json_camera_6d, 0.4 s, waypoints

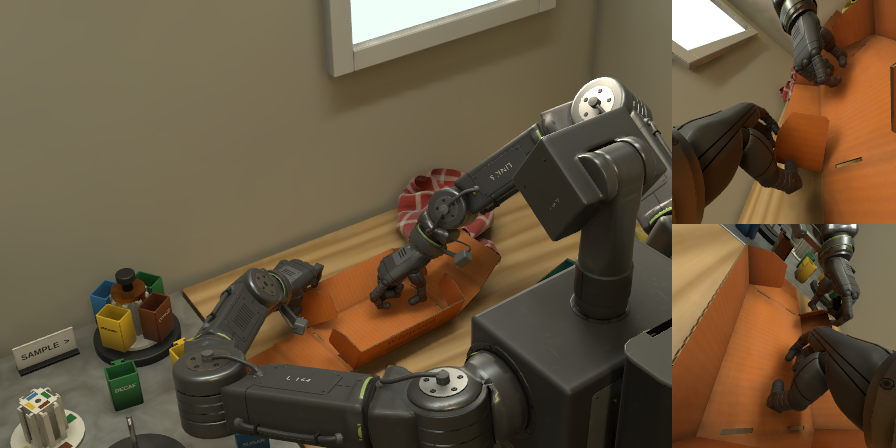R 107 139 1856, 5 82 57, -98 15 -13, 18, tips 14 18 91, 14 60 91, 5 36 62, -8 33 55, -18 32 50. L -48 124 1843, 13 49 86, -49 79 -37, 24, tips 13 -14 91, 13 -65 91, 5 -36 63, -8 -33 56, -18 -33 50. Base. Camera 1186, -5 -82 -57
{"right": {"position": [0.107, 0.139, 1.856], "rotation": [0.197, 0.551, -0.811, -0.979, 0.153, -0.134], "gripper": 0.018, "thumb": [0.014, 0.018, 0.091], "index": [0.014, 0.060, 0.091], "middle": [0.005, 0.036, 0.062], "ring": [-0.008, 0.033, 0.055], "little": [-0.018, 0.032, 0.050]}, "left": {"position": [-0.048, 0.124, 1.843], "rotation": [0.860, 0.377, -0.342, -0.493, 0.787, -0.371], "gripper": 0.024, "thumb": [0.013, -0.014, 0.091], "index": [0.013, -0.065, 0.091], "middle": [0.005, -0.036, 0.063], "ring": [-0.008, -0.033, 0.056], "little": [-0.018, -0.033, 0.050]}, "base": [0.000, 0.000, 0.000]}

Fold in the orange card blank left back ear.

{"right": {"position": [0.129, 0.138, 1.855], "rotation": [0.198, 0.550, -0.811, -0.979, 0.154, -0.134], "gripper": 0.018, "thumb": [0.014, 0.018, 0.091], "index": [0.014, 0.060, 0.091], "middle": [0.005, 0.036, 0.062], "ring": [-0.008, 0.033, 0.055], "little": [-0.018, 0.033, 0.050]}, "left": {"position": [-0.025, 0.112, 1.845], "rotation": [0.861, 0.377, -0.342, -0.492, 0.788, -0.371], "gripper": 0.024, "thumb": [0.013, -0.014, 0.091], "index": [0.013, -0.065, 0.091], "middle": [0.005, -0.036, 0.063], "ring": [-0.008, -0.033, 0.056], "little": [-0.018, -0.033, 0.050]}, "base": [0.000, 0.000, 0.000]}
